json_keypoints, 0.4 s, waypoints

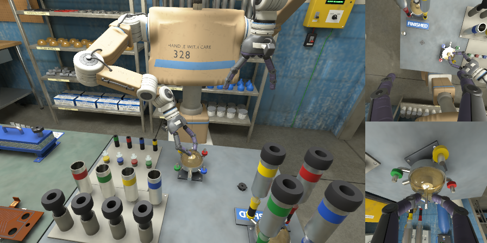R 370 -30 854, 41 48 -77, -77 64 -1, 20, tips 0 -18 145, 0 19 145. L 386 137 1132, 0 0 -100, 0 -100 0, 126, tips 0 75 146, 0 -74 147. Base. Camera 950 -104 1357, -84 5 -54, 4 100 3
{"right": {"points": [321.0, -88.0, 946.8, 385.7, -42.9, 854.1, 354.8, -17.1, 853.9], "thumb": [0.0, -17.9, 145.1], "index": [0.0, 18.9, 145.3]}, "left": {"points": [386.6, 137.2, 1251.9, 386.4, 64.3, 1131.8, 386.4, 210.4, 1132.0], "thumb": [0.0, 74.5, 146.0], "index": [0.0, -74.0, 146.6]}, "base": [0.0, 0.0, 0.000]}

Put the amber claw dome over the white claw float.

{"right": {"points": [321.0, -87.9, 948.7, 387.5, -44.4, 856.0, 352.9, -15.5, 855.7], "thumb": [0.0, -21.5, 145.3], "index": [0.0, 22.3, 145.7]}, "left": {"points": [410.4, 155.0, 1188.8, 430.9, 90.0, 1073.0, 386.5, 202.3, 1065.3], "thumb": [0.0, 58.7, 146.4], "index": [0.0, -56.5, 147.1]}, "base": [0.2, -0.1, 0.000]}
